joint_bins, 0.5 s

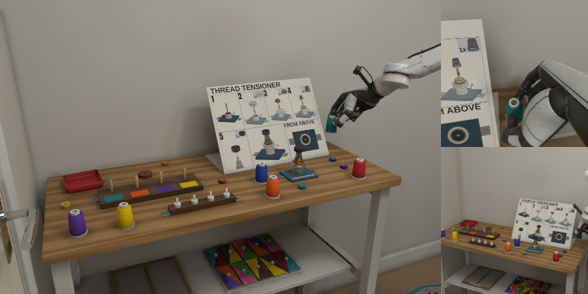R joints -10 -8 128 -62 29 111, 630 50 962, 46 33 -82, 59 -81 0, 16, tips 24 40 154, 24 92 156, 9 62 92, -14 58 82, -31 58 74. Torso joints 386. Base. Camera 91 1383 1378, 59 -73 -34, -78 -62 -2

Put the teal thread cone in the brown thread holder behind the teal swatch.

86 127 100 96 243 153 3 128 126 129 127 130 129 128 129 127 128 130 127 128 128 128 128 128 128 128
